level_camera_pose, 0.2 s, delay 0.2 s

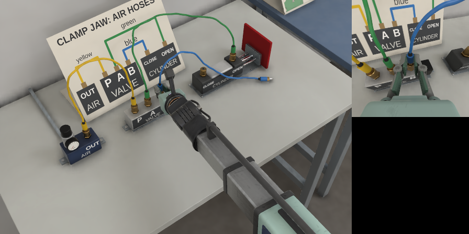R -77 990 975, -36 38 85, 92 0 39, 14. Base. Camera 1097, -2 76 65, 100 3 0
R481748494464538585592500539014 B500500500

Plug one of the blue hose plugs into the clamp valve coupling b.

R481747494464537586592500539026
